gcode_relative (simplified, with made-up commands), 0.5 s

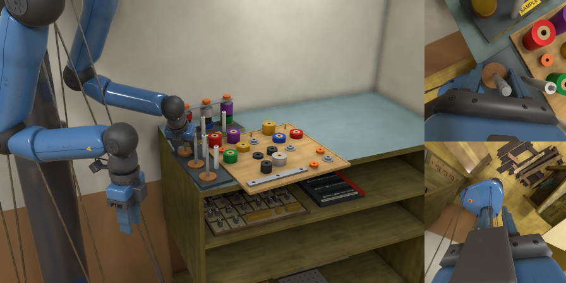R 239 -239 124, 0 0 -100, -15 -99 0, 30. L 228 316 37, 3 48 -88, 100 -7 -1, 54. Base. Camera 623 -1094 808, -19 87 -46, 98 20 -1

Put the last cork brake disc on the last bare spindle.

T2 G91 G1 X-0.4 Y0.0 Z-5.0 A0.4 B-0.3 C0.1 S67.4
